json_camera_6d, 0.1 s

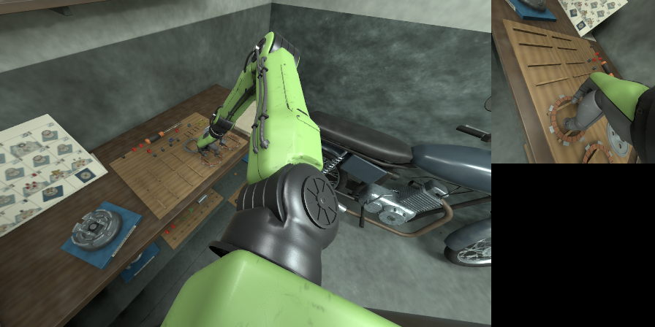R -168 -42 780, 9 57 82, -99 0 11, 22, tips 15 21 125, 15 72 126, 6 43 74, -10 40 66. Base. Head -66 52. Camera 653, 0 -61 -79
{"arm": {"position": [-0.168, -0.042, 0.780], "rotation": [-0.062, 0.824, -0.564, -0.994, -0.003, 0.105], "gripper": 0.022, "thumb": [0.015, 0.021, 0.125], "index": [0.015, 0.072, 0.126], "middle": [0.006, 0.043, 0.074], "ring": [-0.010, 0.040, 0.066]}, "base": [0.000, 0.000, 0.000], "head": [-1.153, 0.909]}

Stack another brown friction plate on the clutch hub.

{"arm": {"position": [-0.171, -0.037, 0.778], "rotation": [-0.203, 0.829, -0.521, -0.978, -0.144, 0.153], "gripper": 0.016, "thumb": [0.015, 0.025, 0.124], "index": [0.015, 0.067, 0.126], "middle": [0.006, 0.043, 0.075], "ring": [-0.010, 0.040, 0.066]}, "base": [0.000, 0.000, -0.001], "head": [-1.152, 0.909]}
